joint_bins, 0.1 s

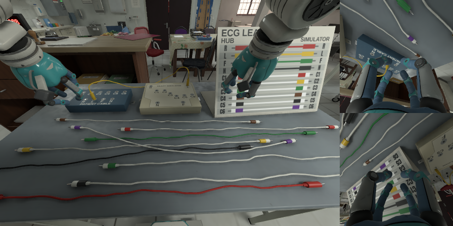R joints 90 53 -105 119 58 -66 88, 455 -218 978, 39 -11 -91, 92 14 38, 29, tips 0 -21 124, 21 0 123, 0 22 123, -21 0 123. L joints 100 58 -125 119 57 -49 84, 456 276 968, 38 9 -92, -91 22 -35, 30, tips 0 21 123, 21 0 123, 0 -22 123, -21 0 123. Torso joints 547. Base. Head -2 41. Camera 160 -5 1149, 75 -3 -66, -4 -100 0

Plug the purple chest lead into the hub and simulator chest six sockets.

132 126 117 131 136 122 99 60 128 128 128 128 128 128 128 128 128 128 128 128 126 111 129 117 147 114 96 60 128 128 128 128 128 128 128 128 128 128 128 128 129 128 128 128 128 128
